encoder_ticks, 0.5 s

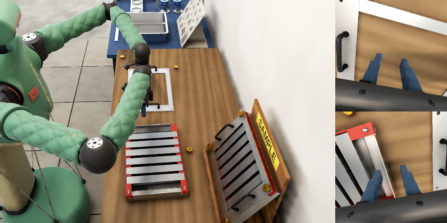R joints 99 35 -96 117 96 -86 77, 651 -34 106, 0 0 -100, -7 100 0, 35. L joints 94 56 -93 124 -88 89 -107, 633 218 76, 0 -1 -100, -8 100 -1, 36. Torso joints 575. Base. Camera 746 -1233 1154, 1 75 -66, 100 0 2
3179,2446,961,3378,3145,1065,2928,35,3119,2682,990,3462,1045,3056,832,36,575,0,0,2048

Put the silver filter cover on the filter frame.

3162,2305,965,3307,3137,1079,2998,35,3123,2820,986,3456,1041,3069,684,36,576,0,0,2048
